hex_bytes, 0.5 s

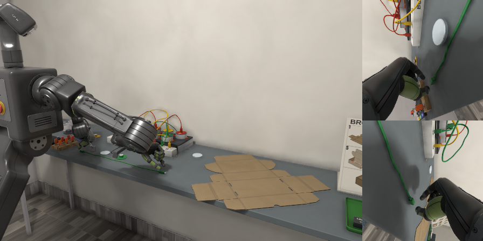R -90 502 1091, 66 69 -31, 44 -1 90, 9, tips 15 30 124, 15 64 126, 6 44 74, -10 40 66, -21 39 59. L -528 503 1339, -63 68 38, -49 3 -87, 9, tips 15 -30 124, 15 -64 125, 7 -44 74, -10 -40 66, -21 -39 60. Base. Camera 1339, 0 26 97, 100 0 0

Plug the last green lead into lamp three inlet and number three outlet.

80A80A7FA800800800E7B8008008008008008008008008008008008008008008007F07ED818800800800E82800800800800800800800800800800800800800800800800800800
